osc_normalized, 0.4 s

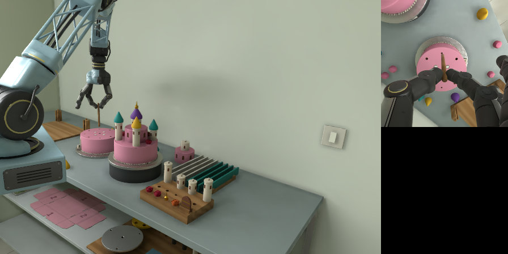R 492 541 279, -3 1 -100, -94 35 3, 2, tips 0 -14 175, 30 95 176, 0 11 178, -30 94 176. Base. Camera -15 -955 658, 56 77 -29, 82 -57 6

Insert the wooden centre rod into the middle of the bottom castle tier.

[0.172, 0.437, -0.246, 0.000, 0.000, 0.000, 1.00, 0.000, 0.000, 0.000, 0.000, 0.000, 0.000, 0.000, 0.000, 0.000, 0.000, 0.000, 0.000, 0.000, 0.000, 0.000]
